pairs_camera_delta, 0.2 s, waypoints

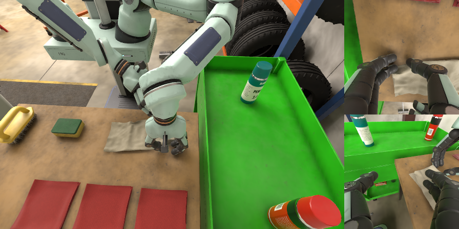R -31 -59 651, 77 58 25, -38 74 -55, 120, tips 0 -73 177, 15 70 178, -15 70 178. L -16 113 570, 2 60 80, -100 6 -2, 21, tips 0 23 177, 15 -21 178, -15 -21 178. Camera 1345, -2 -60 -80

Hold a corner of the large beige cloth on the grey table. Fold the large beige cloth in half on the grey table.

R: position x=+50 y=+10 z=+4 rotation rx=+0.0 ry=+0.0 rz=+0.1 thumb thumb_x=+0 thumb_y=+1 thumb_z=+0 index index_x=+0 index_y=+0 index_z=+0 middle middle_x=+0 middle_y=+0 middle_z=+0 | L: position x=+0 y=+2 z=+1 rotation rx=+0.0 ry=-0.1 rz=+0.1 grip=+1 thumb thumb_x=+0 thumb_y=+0 thumb_z=+0 index index_x=+0 index_y=+0 index_z=+0 middle middle_x=+0 middle_y=-1 middle_z=+0
